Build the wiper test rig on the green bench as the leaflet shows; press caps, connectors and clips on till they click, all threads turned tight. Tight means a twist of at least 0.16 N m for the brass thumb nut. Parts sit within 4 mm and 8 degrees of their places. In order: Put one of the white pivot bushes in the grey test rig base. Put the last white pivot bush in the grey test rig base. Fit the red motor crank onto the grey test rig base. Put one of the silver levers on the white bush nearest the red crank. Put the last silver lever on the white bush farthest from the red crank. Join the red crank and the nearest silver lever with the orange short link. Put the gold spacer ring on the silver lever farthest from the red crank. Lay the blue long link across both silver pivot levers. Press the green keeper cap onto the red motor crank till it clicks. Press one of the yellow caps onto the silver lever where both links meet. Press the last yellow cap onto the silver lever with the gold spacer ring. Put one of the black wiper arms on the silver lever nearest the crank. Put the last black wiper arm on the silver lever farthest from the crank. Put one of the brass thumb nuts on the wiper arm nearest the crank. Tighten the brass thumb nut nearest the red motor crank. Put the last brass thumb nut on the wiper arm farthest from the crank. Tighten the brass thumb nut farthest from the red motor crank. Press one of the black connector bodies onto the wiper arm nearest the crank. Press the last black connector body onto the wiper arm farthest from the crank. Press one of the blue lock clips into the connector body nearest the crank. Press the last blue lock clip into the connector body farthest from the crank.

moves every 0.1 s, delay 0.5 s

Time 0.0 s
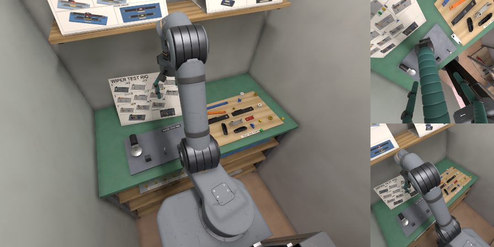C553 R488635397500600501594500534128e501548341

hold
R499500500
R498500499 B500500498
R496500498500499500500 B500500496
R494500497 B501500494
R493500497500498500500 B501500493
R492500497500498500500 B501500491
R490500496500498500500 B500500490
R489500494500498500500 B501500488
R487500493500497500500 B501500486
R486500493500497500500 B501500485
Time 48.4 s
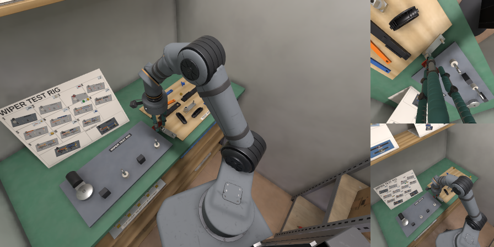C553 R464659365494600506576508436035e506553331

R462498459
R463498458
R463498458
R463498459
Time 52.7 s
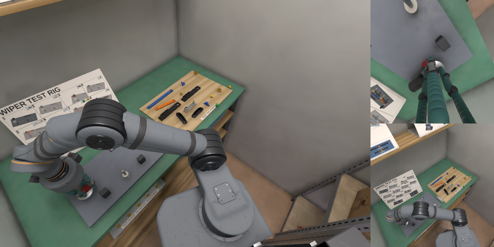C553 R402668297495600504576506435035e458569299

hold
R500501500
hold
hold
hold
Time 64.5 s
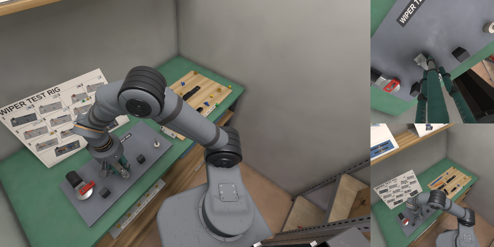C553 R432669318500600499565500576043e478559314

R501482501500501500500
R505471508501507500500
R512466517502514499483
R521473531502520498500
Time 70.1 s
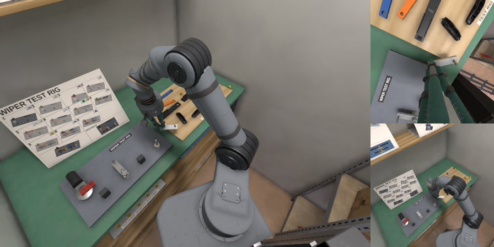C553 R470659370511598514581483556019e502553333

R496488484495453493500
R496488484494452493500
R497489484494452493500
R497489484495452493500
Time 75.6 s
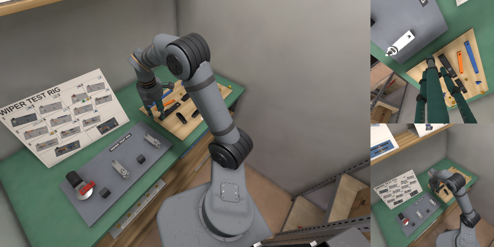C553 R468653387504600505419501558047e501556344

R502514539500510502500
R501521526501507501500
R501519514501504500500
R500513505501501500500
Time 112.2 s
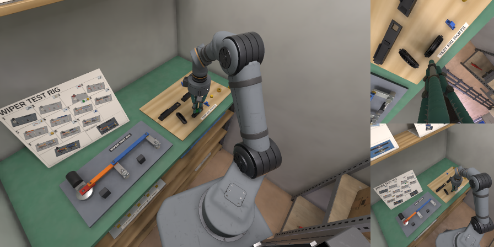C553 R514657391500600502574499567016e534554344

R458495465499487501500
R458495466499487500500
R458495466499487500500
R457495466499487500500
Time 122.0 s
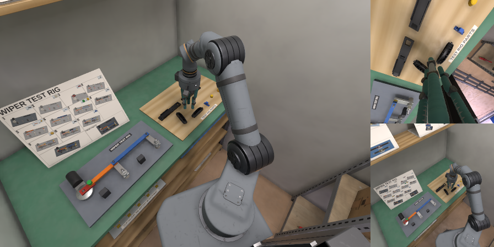C553 R510659406499600500589501546031e530563355

R537502539501514499500
R531505533501512500500
R524508525501509499500
R514510515501505499500
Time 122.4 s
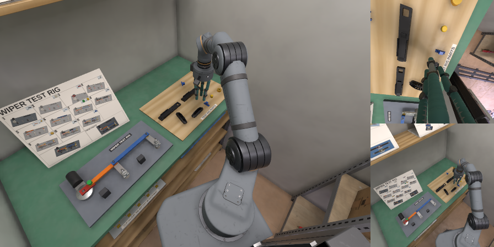C553 R528659423499600500597501525031e536572367

R504512507
hold
R500502501
hold
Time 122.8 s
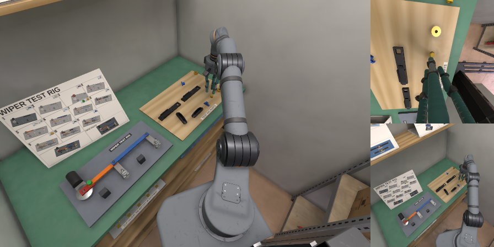C553 R541661435499600500600501509031e539584376

hold
hold
R500500500
hold
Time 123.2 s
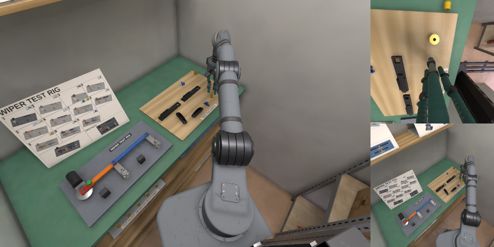C553 R543664438500600500600500506031e539593379

hold
R500505500
R499512499
R499517499501500500500
R500519500
R500516500
R499511501
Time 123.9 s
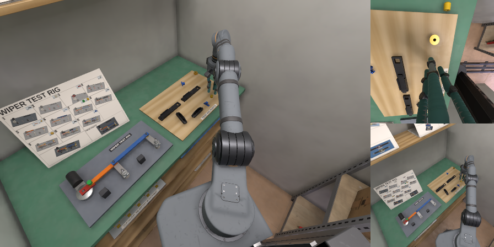C553 R543665438500600501600500506031e540593379

R499505501
hold
R501500500
hold
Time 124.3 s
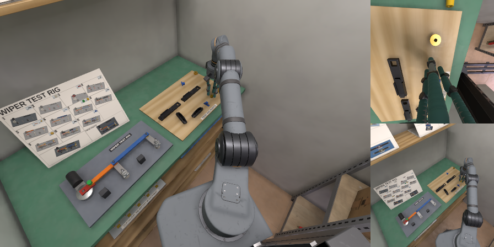C553 R543671438500600501600500506031e540592379

hold
R500500500500500500469
hold
hold
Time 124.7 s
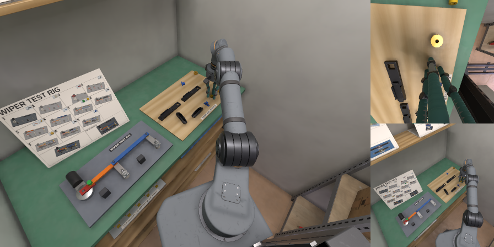C553 R543674438500600501600500506031e541594379

hold
hold
hold
hold
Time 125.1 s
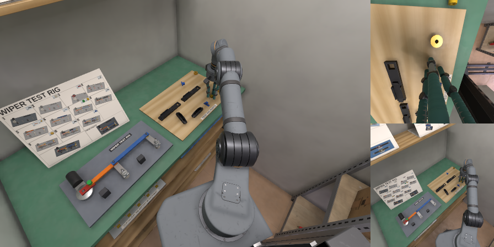C553 R543674438500600501600500506028e541594379

hold
hold
hold
R499492499
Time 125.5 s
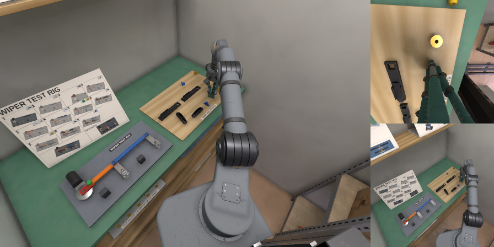C553 R543674438500600501600500506017e541593379

R496484497500499500500
R487480488500494500500e498476490
R478481478500489499500e496467482
R468486467499487500500
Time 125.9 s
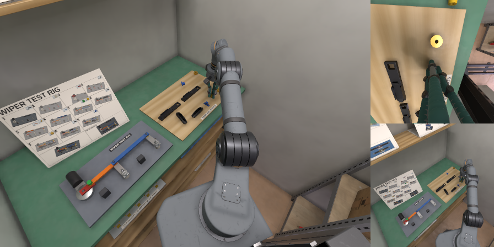C553 R543674438500600501600500506016e541594379

R462491462499486501500
R459494461499485500500
R459494460499484500500
R459494460498485500500
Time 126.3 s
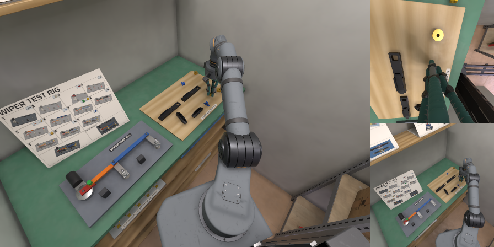C553 R537667433501600502599499515016e540583374

R460493461498485500500
R459494461499485501500
R459494461499485501500
R459494461499485500500
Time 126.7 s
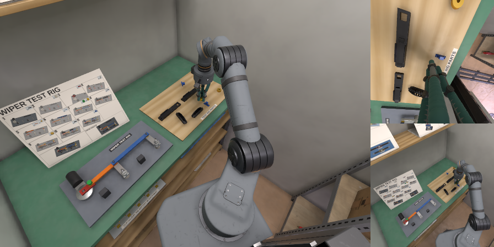C553 R520664417500600502593499537016e533569362

R458494461499485500500
R458494461499484500500
R459494461499484500500
R460494461499485500500e481495481
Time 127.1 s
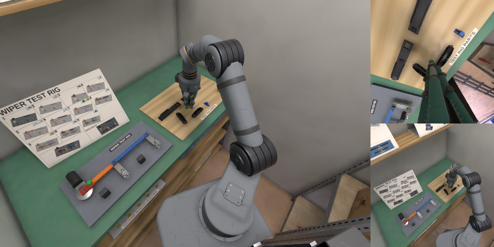C553 R502661400500600502582499557016e526561351

R459494461499485500500e480498482
R459494461499485500500e480498482
R459494461499485500500
R459494461499485500500
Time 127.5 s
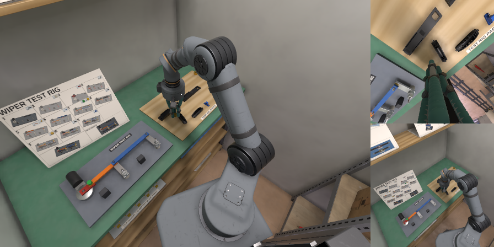C553 R484658382500600502566499575016e517556342

R459494461499485501500
R459494460499485501500
R460494461500485500500
R460494462500484500500
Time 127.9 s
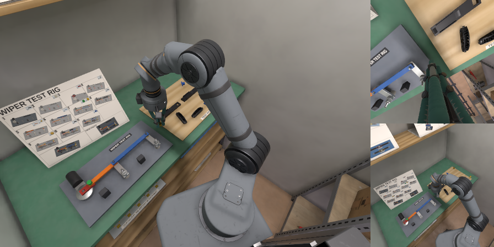C553 R466655365500600501548499588016e508555333

R459494462500484500500
R460494462500485500500
R462495463500486501500
R467499469500488501500
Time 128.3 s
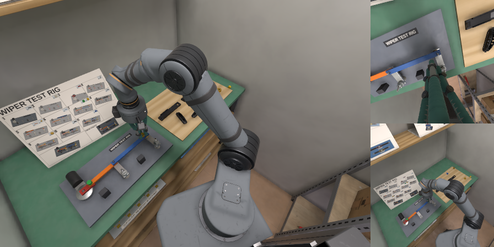C553 R448653348500600501526500596016e497555326

R475504476499490500500
R486509487
R495511495500498501500
R500507499
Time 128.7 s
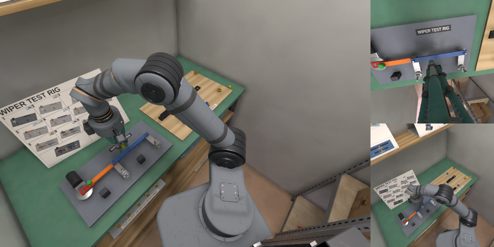C553 R432650333500600501506499600016e487556321

R501502500
hold
hold
hold
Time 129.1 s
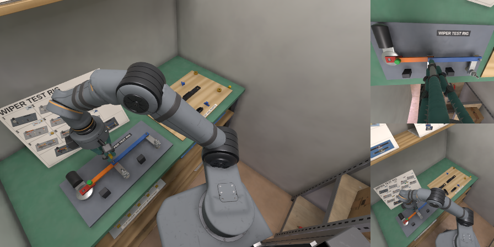C553 R423653324500600500494500600016e478559316

hold
hold
R499505500
R499511499
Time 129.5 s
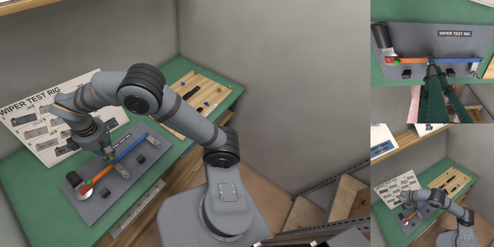C553 R423654324499600500493499600016e478559316

R499514499e498508500
R499513499e498508500
R500510500e498508501
R500508500e499505501
hold
R500502500
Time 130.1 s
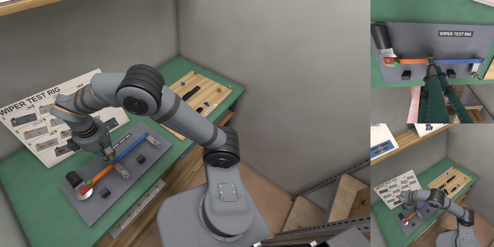C553 R423656324499600500494500600016e477560316

hold
R500499500499500500500
hold
hold
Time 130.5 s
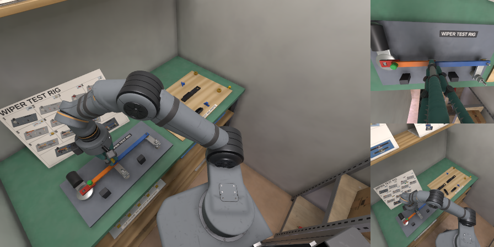C553 R422662324500600501494499600016e476565316

R500505500e500506500
R500509500
R500510500
R500511500
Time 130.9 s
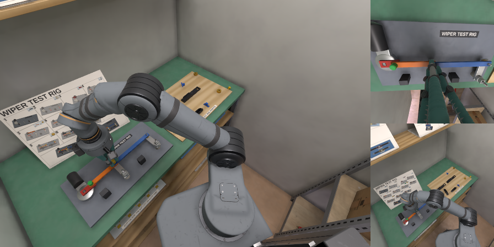C553 R422663324499600500494500600016e476565317

R500511500
hold
R500507500
R500502501
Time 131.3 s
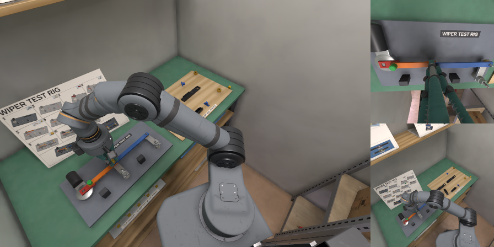C553 R422663324499600500494500600016e476565317

R500499501
R500496501
R500496500
R500497500
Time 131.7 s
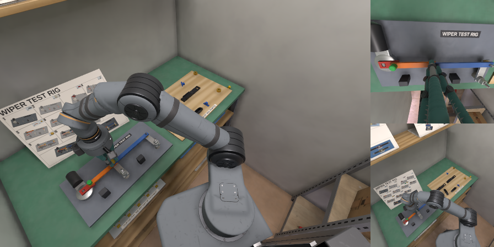C553 R422663324499600500494500600016e475566317

hold
hold
hold
R500501500
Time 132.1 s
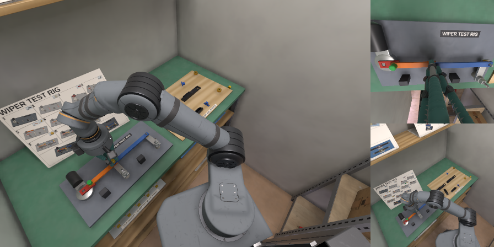C553 R423662324499600500494500600016e476565316

R500503500
R500503500
R500503500500500500510
R500503500500500500509
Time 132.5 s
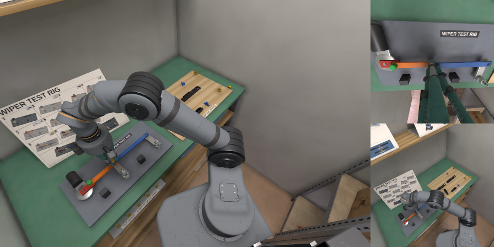C553 R422662324499600500494500600016e476564316

hold
hold
hold
hold
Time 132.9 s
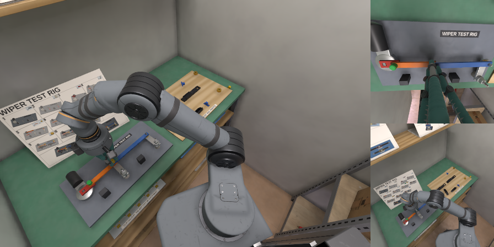C553 R422662324499600500494500600017e476565316

R501493501
R503485502
R511481510501500499500
R521482519503499498509
R531489528503498497500
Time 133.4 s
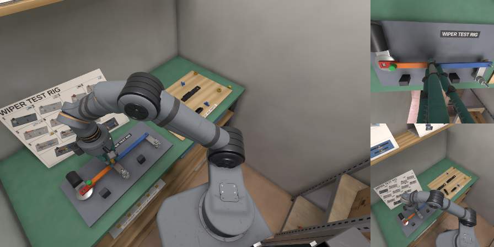C553 R422663324499600500494500600025e476565316

R538498534503497496500
R541502537504498496500
R541502537504498496500
R541502536504498496500
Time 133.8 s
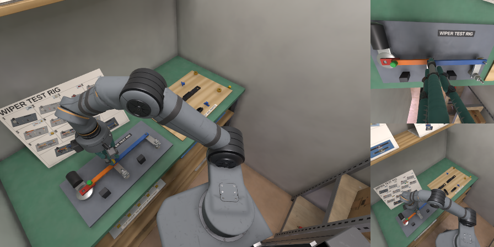C553 R426656327500600501493499600025e481560318

R541503537504498496500
R541503537504498496500e524500510
R541502538504498496500
R541501537504498496500
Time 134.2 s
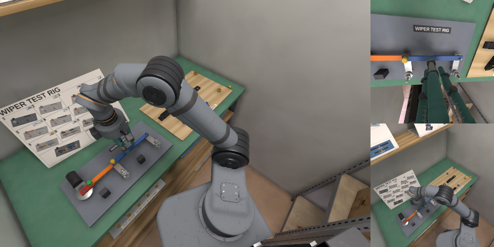C553 R443655342504600507490494599034e491556322

R541502537504498496500
R542503538503498496500
R543502538503498496500
R542502537504498496500
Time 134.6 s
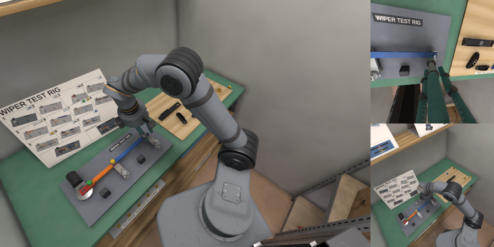C553 R459656356509599512487489599034e499556326

R541502537504498496500
R542502538504498496500
R541502538504498496500
R541502537504498496500
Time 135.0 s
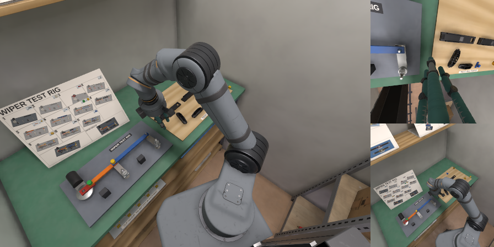C553 R479657375514597518482485597034e510555333

R541502538504498496500
R541502538504498496500e518509514
R542502538504498496500e519511514
R542502537504498496500
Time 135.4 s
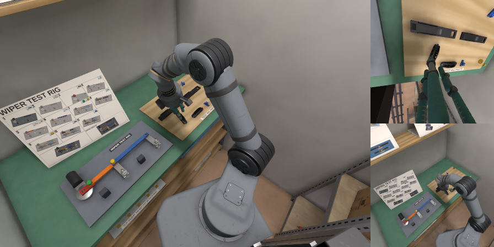C553 R496658389518596522479482596034e516556337

R541502538504498496500
R540502538504498496500
R540502537504498496500
R541501538504498496500
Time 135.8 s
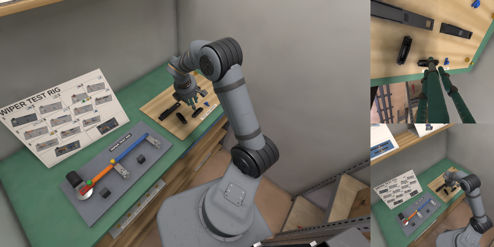C553 R514659406523593528474478594034e524558344

R541501538504498496500
R540502538504498496500
R540502539504498496500
R539502538504498496500
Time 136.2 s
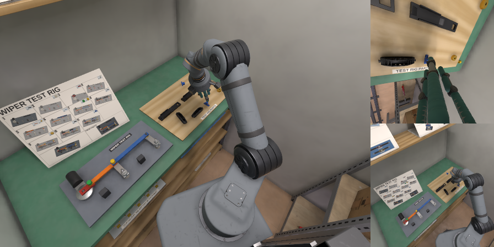C553 R533660422528590533470476592034e531563352

R538502537504498496500
R533504533504498496500
R525507526504498496500e510523513
R514510515
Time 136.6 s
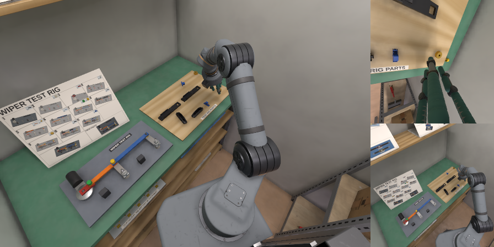C553 R553661440533587538466474590034e540571362

R504511506
hold
R498502501
hold
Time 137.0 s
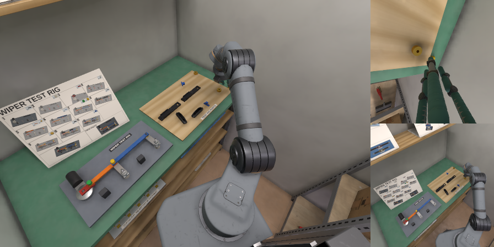C553 R568662453536584542462472588034e545578369

hold
hold
hold
hold
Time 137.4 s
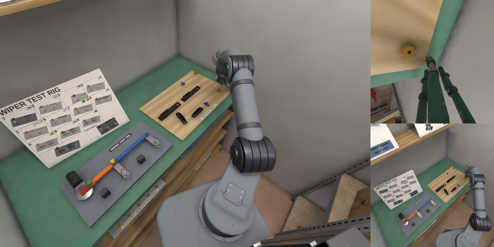C553 R572666457537582544461471587034e547583371

R501505503500498500500
R503510505500497500500
R506515508500496501500
R506517509500496501500
R506514508
R503509505
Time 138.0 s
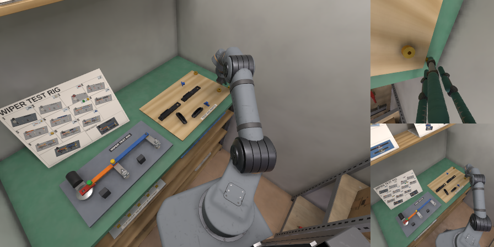C553 R572666458537582544460471587034e547584371

R502505502
hold
hold
R500500500500500500466
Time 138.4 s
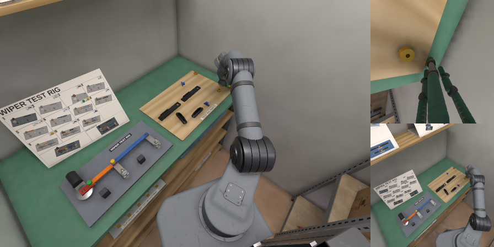C553 R574672461534582546456471585034e549588373

hold
hold
hold
hold
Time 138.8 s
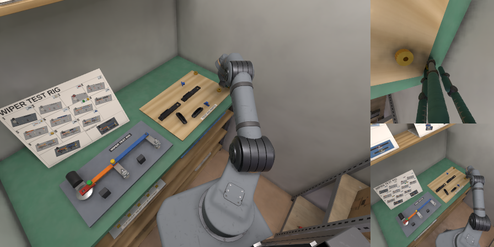C553 R575675462534582546456470585034e549590374

hold
hold
hold
hold
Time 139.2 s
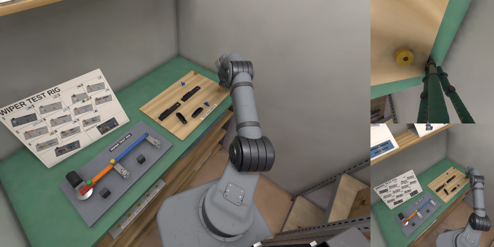C553 R575675462534582546456470585022e549590374

hold
R500493500
R499485499500501501500
R494477494500508506500
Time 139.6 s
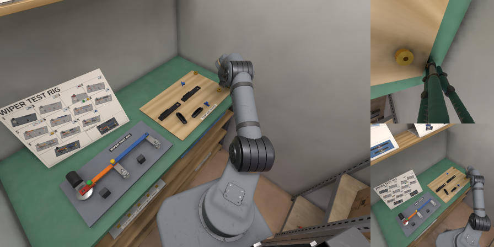C553 R575675462534582546456470585021e549590374

R487475488500516512500
R476481480499525518500
R468489471498532522500
R461496466497536523500
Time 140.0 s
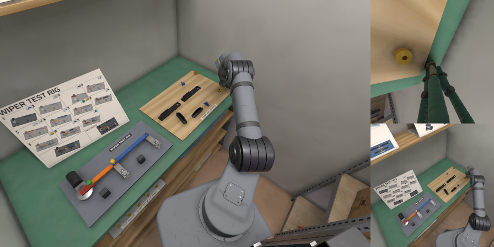C553 R575671462534582546457470585021e549588373

R459499464496538522500
R458500463495539520500e491492495
R457500463493539518500
R457500462492540516500
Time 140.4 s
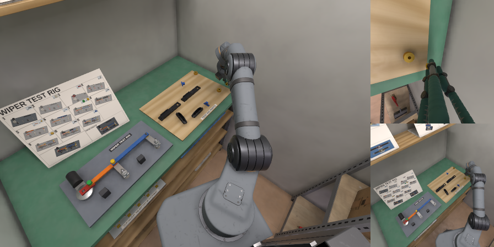C553 R567664455528588538489464593021e547582372

R457500463490540515500
R455500462489540513500
R456499462487541511500
R456499462486541509500
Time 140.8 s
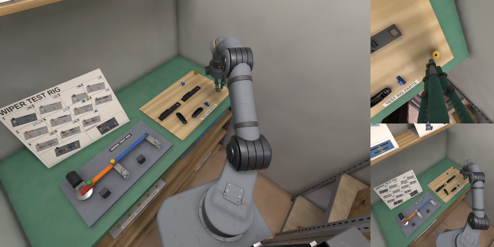C553 R550663440515597521551475582021e543576369

R457499463485540507500
R457499463483540505500
R457498462482540504500
R457498462480539501500
